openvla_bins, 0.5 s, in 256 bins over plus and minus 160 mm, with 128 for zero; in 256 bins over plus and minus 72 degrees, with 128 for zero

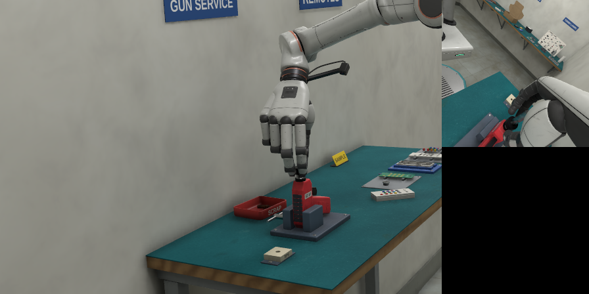R 180 41 1591, 8 98 20, -32 21 -92, 34, tips 22 39 176, 34 94 178, 9 95 178, -14 57 94, -30 56 85. Base. Camera 1305, -7 -98 -20

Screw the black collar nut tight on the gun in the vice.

128 132 129 128 128 128 65 128 128 128 128 128 128 128 128 128 128 128 128 128 128 128 128 128 128
